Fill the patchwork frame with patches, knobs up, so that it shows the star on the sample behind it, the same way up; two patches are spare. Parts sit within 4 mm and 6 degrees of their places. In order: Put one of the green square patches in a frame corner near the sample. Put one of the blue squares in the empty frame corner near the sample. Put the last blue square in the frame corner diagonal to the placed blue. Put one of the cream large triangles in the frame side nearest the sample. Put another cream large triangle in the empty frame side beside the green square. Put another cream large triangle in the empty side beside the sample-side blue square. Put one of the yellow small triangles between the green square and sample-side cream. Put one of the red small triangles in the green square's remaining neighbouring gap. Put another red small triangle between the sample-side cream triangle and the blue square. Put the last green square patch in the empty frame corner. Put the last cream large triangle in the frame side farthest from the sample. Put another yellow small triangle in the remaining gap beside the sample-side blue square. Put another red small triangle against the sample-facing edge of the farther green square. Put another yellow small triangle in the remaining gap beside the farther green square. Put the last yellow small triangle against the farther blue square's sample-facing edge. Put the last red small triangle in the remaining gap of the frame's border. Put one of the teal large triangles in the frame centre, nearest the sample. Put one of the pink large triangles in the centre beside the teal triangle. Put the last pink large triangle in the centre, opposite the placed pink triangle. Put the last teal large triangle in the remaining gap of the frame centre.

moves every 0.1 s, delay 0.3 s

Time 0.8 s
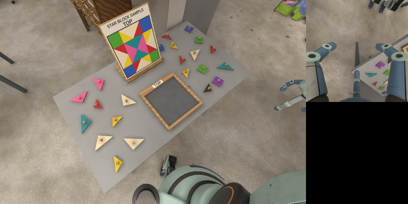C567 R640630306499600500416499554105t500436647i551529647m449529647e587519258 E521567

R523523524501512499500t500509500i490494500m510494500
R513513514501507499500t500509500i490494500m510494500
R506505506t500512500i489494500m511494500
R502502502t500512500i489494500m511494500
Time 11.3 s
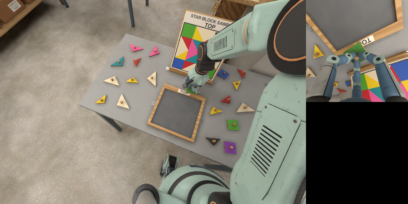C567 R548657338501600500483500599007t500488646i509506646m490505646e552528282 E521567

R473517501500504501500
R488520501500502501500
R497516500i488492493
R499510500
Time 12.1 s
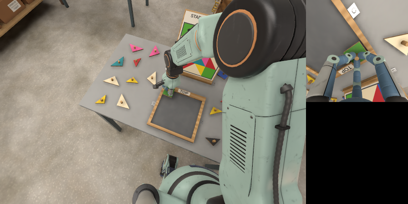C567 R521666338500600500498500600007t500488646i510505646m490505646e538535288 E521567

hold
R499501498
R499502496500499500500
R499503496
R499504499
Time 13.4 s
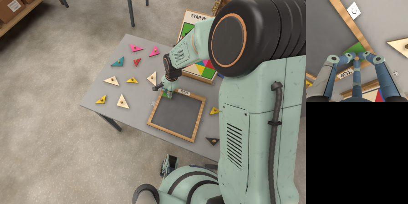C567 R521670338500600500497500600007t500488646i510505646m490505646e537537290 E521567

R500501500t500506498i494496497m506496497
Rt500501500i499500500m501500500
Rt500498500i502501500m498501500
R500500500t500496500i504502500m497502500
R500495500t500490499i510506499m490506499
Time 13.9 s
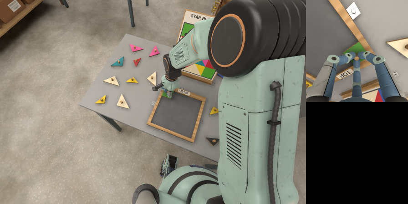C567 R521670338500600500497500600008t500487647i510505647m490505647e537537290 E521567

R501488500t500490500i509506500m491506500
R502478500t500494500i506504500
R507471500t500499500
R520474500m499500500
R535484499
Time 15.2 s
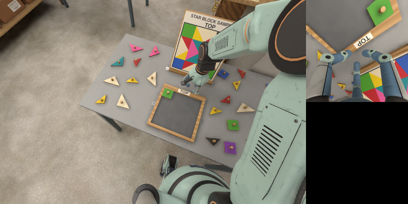C567 R555657338500600501498499600031t500476646i520512646m479511646e556528282 E521567

R562501505501501498500
R561501505
R562500505501501498500
R562500505
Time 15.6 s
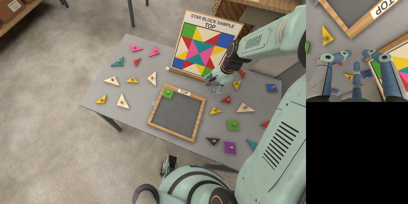C567 R582657340500600501500499600031t500476646i520512646m479511646e568530282 E521567

R561500505501501499500
R561500506501501499500
R561500506
R561501506501501498500
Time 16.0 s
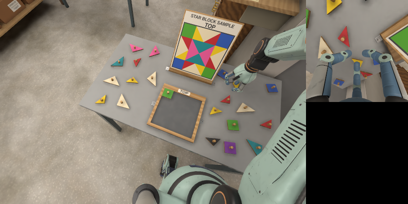C567 R609657342502600503501497600031t500477646i520512646m479511646e580535283 E521567

R562501506
R561500505
R561500505501501499500
R559501505
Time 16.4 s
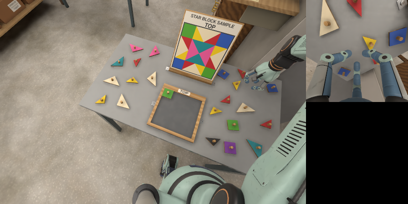C567 R632657345503600503502496600031t500477646i520512646m479511646e593545284 E521567

R553504504500501499500
R544508504500501499500
R527513503
R512516501
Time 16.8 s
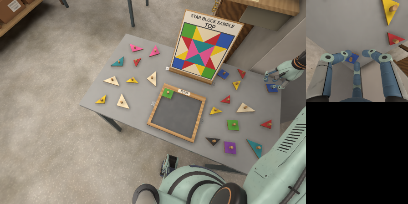C567 R661657347503600504503496600031t500477646i520512646m479511646e606561284 E521567

R504512501
R501507501
hold
hold
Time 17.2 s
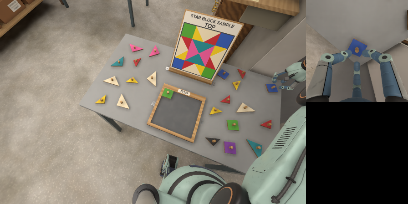C567 R673662348503600504503496600031t500477646i520512646m479511646e613578285 E521567

hold
R500507501t500505500i496498500m504498500
R500515503
R500517502t500505500i496498500m504498500
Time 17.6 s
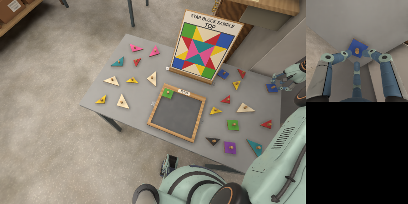C567 R674664348504600504503496600031t500477646i520512646m479511646e613580285 E521567

R500514501t500505500i496498500m504498500
R500509500t500505500i496498500m504498500
R500506500t500505500i496498500m504498500
Rt500505500i496497500m504498500
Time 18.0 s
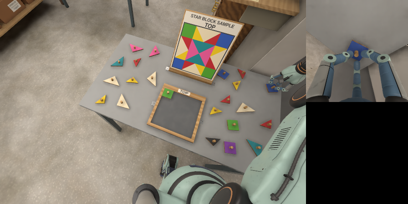C567 R674669349504600504503496600023t500481646i517510646m483510646e614584285 E521567

Rt500505500i496497500m504498500
Rt500505500i496497500m504497500
R500499500t500502499i497499499m503498499
R500494500t500505496i492496495m508495495
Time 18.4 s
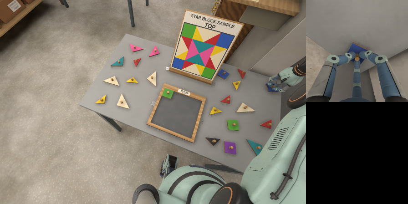C567 R674672349504600504503495600012t500488647i513507647m487507647e614586286 E521567

R500486500t500509494i488493492m513492492
R498475499t500511494i487492491m514492491
R493468498500498500500i487493492
R479472496500494500500
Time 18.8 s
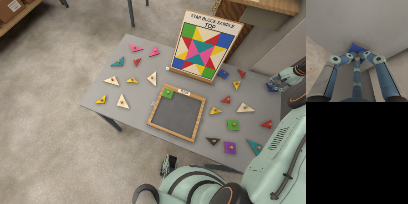C567 R674672349504600504503495600009t500489647i511506647m488507647e614585286 E521567

R463481492499489500500m513493492
R449490488499485500500
R440496487499482500500
R437500486499481501500
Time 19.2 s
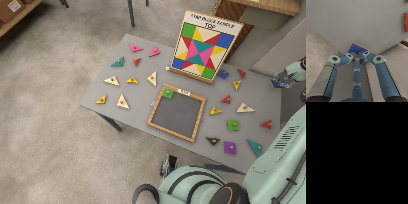C567 R670660348504600505500495600007t500490646i510505646m489506646e611571285 E521567

R437501485499481501500
R437501485498482501500
R438500485498482502500
R437500485499481502500
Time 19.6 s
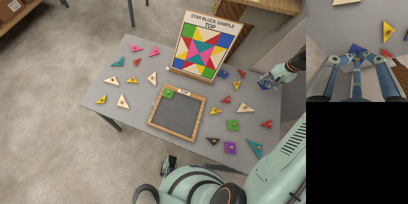C567 R650657344504600505478496597007t500490646i510505646m489506646e598547282 E521567

R438500486499482501500
R437501486499481501500
R438501486499481502500
R437500486499481502500
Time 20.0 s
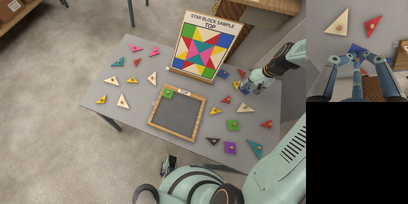C567 R623657337502600505452497588007t500490646i510505646m489506646e585534279 E521567

R438499486500482501500
R438500486500482501500
R440501486500482501500
R446506488500484501500
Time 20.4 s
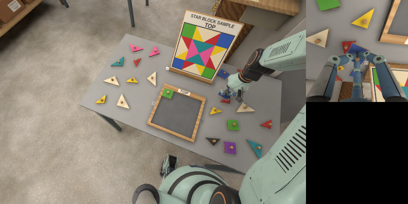C567 R592657330500600504427497568007t500490646i510505646m489506646e573526277 E521567

R456511490500487500500
R474517494499492500500
R489520498500496501500
R497516500500499501500
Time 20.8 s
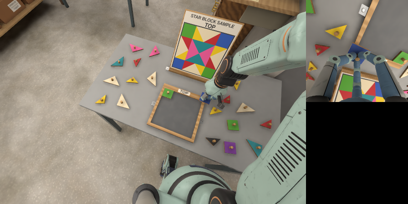C567 R566658324499600505412497547007t500490646i510505646m489506646e561522275 E521567

R500510500
R500504500
hold
R500500500
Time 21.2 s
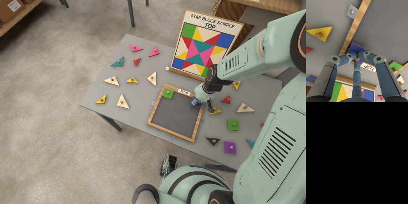C567 R559666322499600504408497540007t500490646i510505646m489506646e558526280 E521567

Rt500510495i488494493m513492492
hold
R502501499500502501500
R503502498500503501500
R502504498500502501500
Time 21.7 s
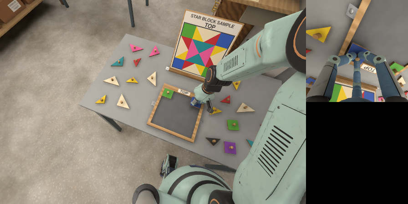C567 R559667322498600504408497540007t500490646i510505646m489506646e559526281 E521567

R500505499
R500505501
R502505501
R502504501
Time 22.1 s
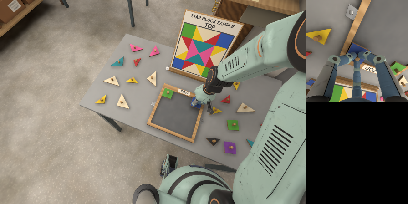C567 R559667322497600504410496542007t500490646i510506646m489506646e559527281 E521567

R501503501
R500502501
hold
hold
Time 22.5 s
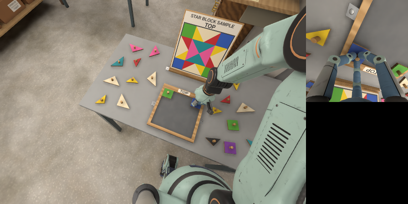C567 R560670322497600504410496543007t500490646i510506646m489506646e560528282 E521567

R501501500t500509496i489494494m512492493
Rt500504498i495497497m505496497
Rt500499500i501500500m499500500
R500499500t500497500i502501500m498501500
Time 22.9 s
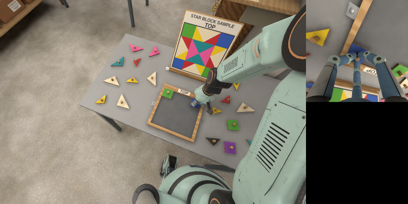C567 R560670322497600504410496543007t500490646i510506646m489506646e560529283 E521567

R500494500t500495500i503502500m496502500
R500488500t500488500i509505500m491505500
R502478501t500490500i508505500m493504500
R506472502500499500500i505503500
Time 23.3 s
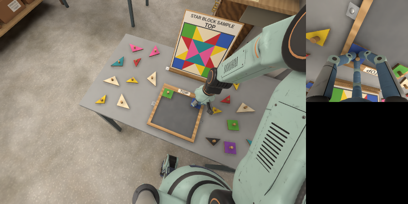C567 R560670322497600504410496543011t500488646i512507646m488507647e560529283 E521567

R520475508500498500500
R535484514500497500500
R548492521500496501500i500501500
R555498525500495502500
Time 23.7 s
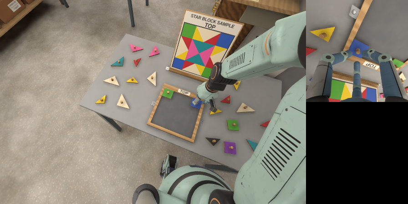C567 R561662322497600505409495542029t500477646i520511646m481511646e560523277 E521567

R556500528500495502500
R555501532501495502500
R549501539501494501500
R544500546501494501500
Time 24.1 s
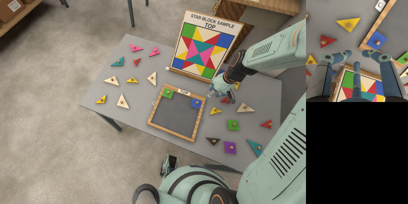C567 R580657331495600504407494537030t500477646i520512646m480511646e569525277 E521567

R533500552501495501500
R524501556501495501500
R513505554501495501500
R504509545501497500500
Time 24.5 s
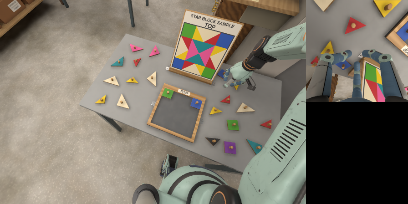C567 R601657347491600504405491528030t500477646i520512646m480511646e580537285 E521567

R500513528501498500500
R499515513
R499512504
R499507501
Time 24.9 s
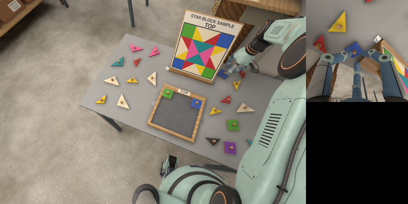C567 R608659369489599504403489522030t500477646i520512646m480511646e584557296 E521567

hold
R500501500
hold
hold
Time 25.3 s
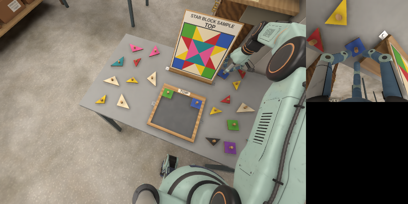C567 R608664373489599504403488521030t500477646i520512646m480511646e584563298 E521567

R499507500t500504500i496497500m504498500
R499515500
R499517500t500504500m504498500
R500514500t500504500i496498500m504498500
R500510500t500504500i496498500m504498500
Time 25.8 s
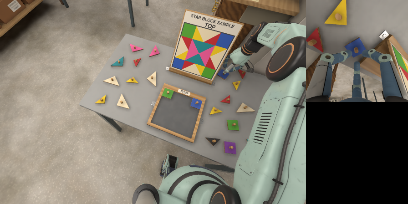C567 R608665373489599504403488521029t500478646i519511646m481511646e585563299 E521567

R500505500t500504500i496498500m504497500
Rt500504500i496498500m504497500
Rt500504500i496498500m504497500
Rt500504500i496497500m505498500
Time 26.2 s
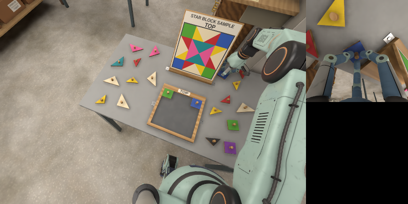C567 R607672373489599504403488521017t500483646i514508647m486508647e585567300 E521567

R500499500t500499500i500499500m505498500
R500494500t500503498i495497497m505497497
R500487499t500508496i489494493m509494493
R499476498
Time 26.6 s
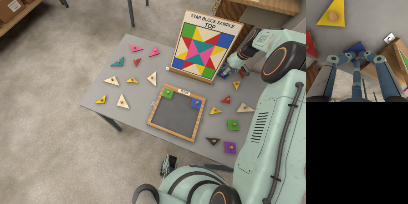C567 R607672373489599504403488521010t500487647i511507647m489506647e585567300 E521567

R498469494500502500500m508496495
R495472481499505500500i491494495
R492482467499508500500
R486491455499512500500
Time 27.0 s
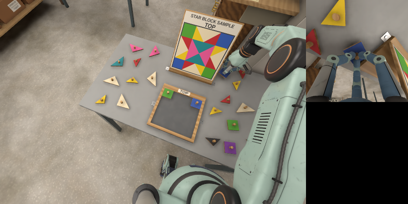C567 R607666372489599504403488521007t500487646i510506646m491504646e584563298 E521567

R480497448499514500500
R475499447498515500500t500508496i490493494m510495495
R470500448498515500500t500509495i489492493m511494494
R465500452498515500500t500510495i487491492m512494493
